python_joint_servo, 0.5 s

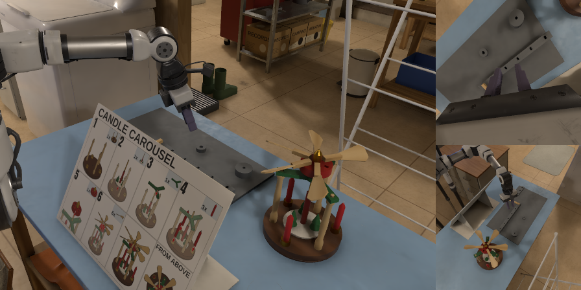R joints -74 98 91 100 83 70 -1, 771 179 171, 28 -13 -95, -42 -91 0, 28. Torso joints 676. Base. Camera 199 -473 685, 60 57 -56, 71 -70 5
arm.servo_j([-1.296, 1.703, 1.587, 1.751, 1.446, 1.221, -0.018])
arm.gripper.move(0.028)
torso.move(0.676)
base.move(0.000, 0.000, 0.000)

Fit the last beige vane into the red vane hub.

arm.servo_j([-1.427, 1.658, 1.675, 1.720, 1.569, 1.116, -0.205])
